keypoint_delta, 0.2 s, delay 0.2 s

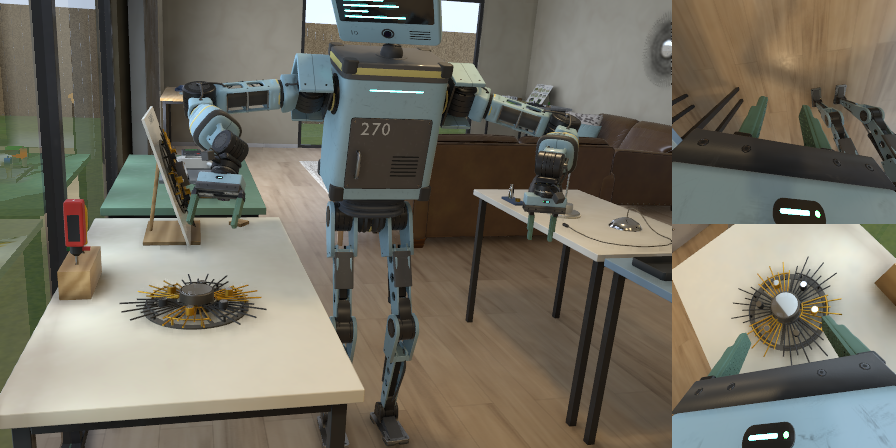R -277 415 1464, -10 76 -65, -99 1 16, 100. L 611 487 1729, 1 100 0, -99 0 14, 45. Base. Camera 598, 1 27 96, 100 -5 0

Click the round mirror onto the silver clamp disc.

done
